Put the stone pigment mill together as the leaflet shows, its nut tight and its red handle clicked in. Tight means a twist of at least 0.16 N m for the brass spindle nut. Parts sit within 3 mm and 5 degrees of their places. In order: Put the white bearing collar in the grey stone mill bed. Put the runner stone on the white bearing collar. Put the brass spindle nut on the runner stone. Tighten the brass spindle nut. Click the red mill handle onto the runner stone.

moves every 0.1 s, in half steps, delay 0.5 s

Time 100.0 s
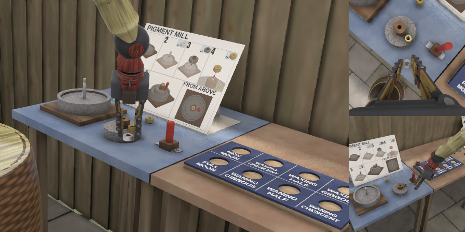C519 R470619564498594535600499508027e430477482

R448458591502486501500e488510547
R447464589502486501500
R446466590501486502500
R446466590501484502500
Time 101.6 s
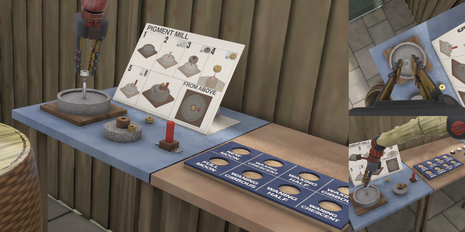C519 R431600634484594531590500544027e419487520

R502498501
R503500503
R503504503
R502506501
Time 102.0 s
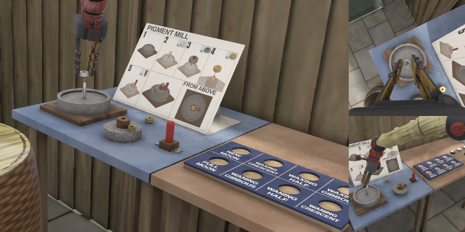C519 R431600634484593532590500544027e419488520

R501506496
R499506496
R499506496
R501506496
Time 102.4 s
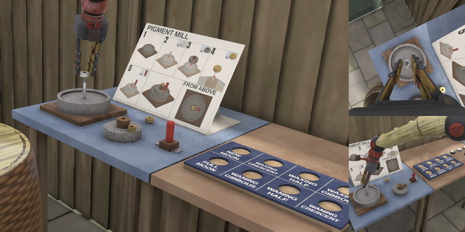C519 R431601635484593532590500544027e419489521

R501506498
R501504498
R501506498
R501506496
